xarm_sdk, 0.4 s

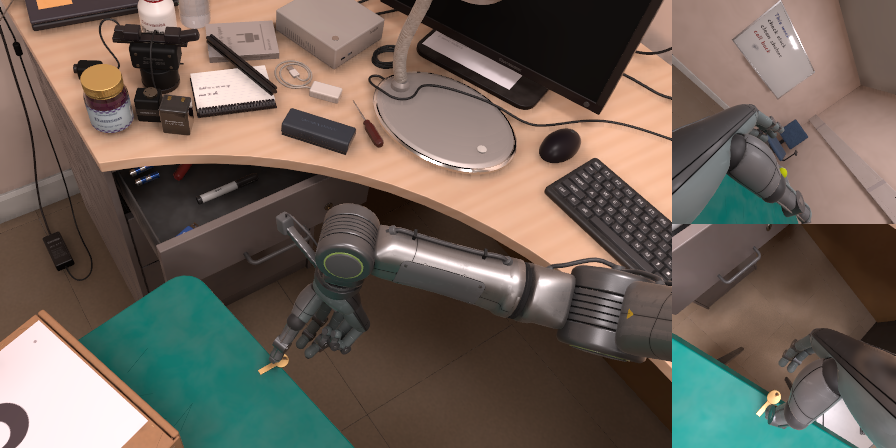R 571 -449 719, 38 57 -73, -41 -60 -68, 64, tips 18 15 148, 28 97 149, 7 97 149, -12 48 79, -26 46 71. L 629 331 992, 84 -55 5, -54 -84 -6, 114, tips 18 13 147, 25 -124 148, 5 -124 149, -15 -125 145, -33 -123 122. Camera 490 -29 1622, 6 -59 -80, -97 -21 8
right.set_servo_cartesian([571.0, -449.1, 719.2, -136.9, 0.1, -34.2])
right.set_gripper_position(480)
right.move_thumb(18.1, 14.6, 148.2)
right.move_index(28.0, 97.2, 149.4)
right.move_middle(7.5, 96.5, 149.1)
right.move_ring(-11.9, 47.7, 78.7)
right.move_little(-25.6, 46.5, 71.4)
left.set_servo_cartesian([628.9, 330.9, 991.7, -48.8, -85.8, -164.4])
left.set_gripper_position(850)
left.move_thumb(17.9, 12.6, 147.0)
left.move_index(25.1, -124.1, 148.4)
left.move_middle(4.7, -124.5, 149.1)
left.move_ring(-14.9, -125.3, 144.7)
left.move_little(-33.4, -123.0, 122.4)

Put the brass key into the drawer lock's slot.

right.set_servo_cartesian([580.3, -434.7, 719.8, -122.0, -0.3, -33.9])
right.set_gripper_position(260)
right.move_thumb(18.1, 29.4, 148.2)
right.move_index(28.0, 79.3, 149.5)
right.move_middle(7.4, 78.5, 149.1)
right.move_ring(-12.0, 48.1, 78.6)
right.move_little(-25.3, 46.9, 71.2)
left.set_servo_cartesian([629.0, 331.1, 991.6, -48.6, -85.7, -164.5])
